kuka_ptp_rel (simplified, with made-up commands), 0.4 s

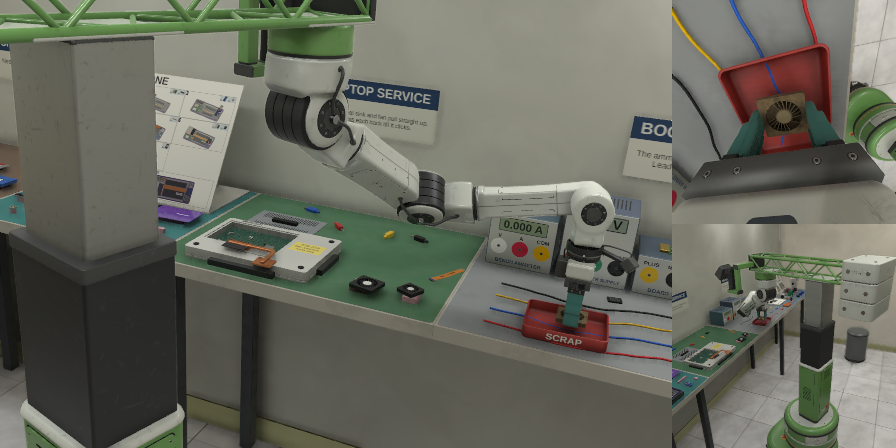R joints 4 54 62 73 -47 -100 -171, 746 -369 44, 0 0 -100, -96 -29 0, 57. Torso joints 518. Base. Camera -597 -801 696, 74 58 -35, 63 -77 6

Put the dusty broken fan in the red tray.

PTP_REL {A1 -0.06, A2 -0.80, A3 1.75, A4 -2.13, A5 0.22, A6 3.08, A7 0.56}
GRIP(47.5)
